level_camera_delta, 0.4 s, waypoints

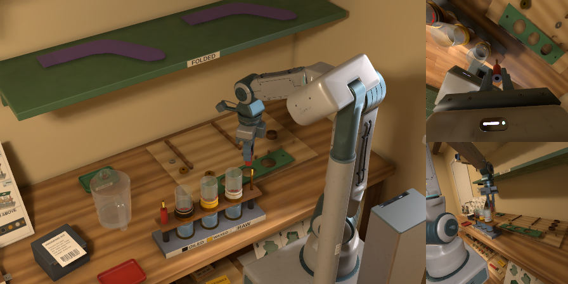R 91 1098 1402, 0 100 0, 33 0 94, 19. Base. Camera 1328, -1 60 80, 100 1 0

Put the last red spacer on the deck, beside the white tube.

R509504496500500500494 B500500500
